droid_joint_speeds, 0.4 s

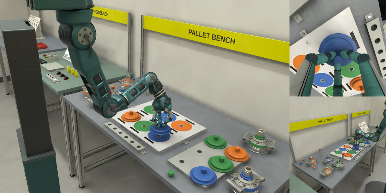R joints -14 13 98 -36 -90 -123, 482 32 82, 0 -1 -100, -65 76 0, 15, tips 0 -14 151, 14 8 151, -15 8 151. Torso joints 811. Base. Camera -171 -945 764, 45 79 -41, 88 -48 2

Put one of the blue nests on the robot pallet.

[-0.09, 0.01, -0.16, -0.03, 0.08, 0.15, 0.90, 0.000, 0.000, 0.000, 0.000, 0.000, 0.000, 0.000, 0.000, 0.000, 0.000, 0.000, 0.000, 0.000]
